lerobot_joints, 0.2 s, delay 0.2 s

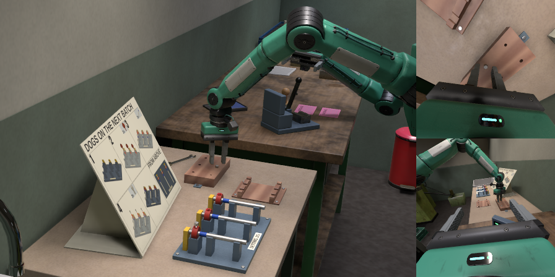R joints 48 23 -32 93 -62 70 -58, 591 -10 296, -19 98 -7, 98 19 7, 110. L joints -57 140 12 86 -48 45 147, 616 473 57, 0 0 -100, 68 74 0, 28. Torso joints 655. Base. Camera -426 2154 812, 51 -79 -33, -83 -56 6
{"right_j1.pos": 48.2, "right_j2.pos": 22.8, "right_j3.pos": -31.9, "right_j4.pos": 93.2, "right_j5.pos": -61.8, "right_j6.pos": 70.5, "right_j7.pos": -58.3, "right_grip.pos": 100, "left_j1.pos": -56.7, "left_j2.pos": 140.3, "left_j3.pos": 12.4, "left_j4.pos": 85.5, "left_j5.pos": -47.6, "left_j6.pos": 44.8, "left_j7.pos": 146.9, "left_grip.pos": 25, "t1.pos": 655.1, "forward.pos": 0.0, "left.pos": 0.0, "turn_left.pos": 0.0}

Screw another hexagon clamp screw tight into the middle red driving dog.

{"right_j1.pos": 48.2, "right_j2.pos": 22.8, "right_j3.pos": -31.9, "right_j4.pos": 93.3, "right_j5.pos": -61.8, "right_j6.pos": 70.5, "right_j7.pos": -58.3, "right_grip.pos": 100, "left_j1.pos": -58.4, "left_j2.pos": 140.6, "left_j3.pos": 12.6, "left_j4.pos": 85.0, "left_j5.pos": -47.5, "left_j6.pos": 43.6, "left_j7.pos": 146.9, "left_grip.pos": 25, "t1.pos": 655.1, "forward.pos": 0.0, "left.pos": -0.1, "turn_left.pos": 0.0}
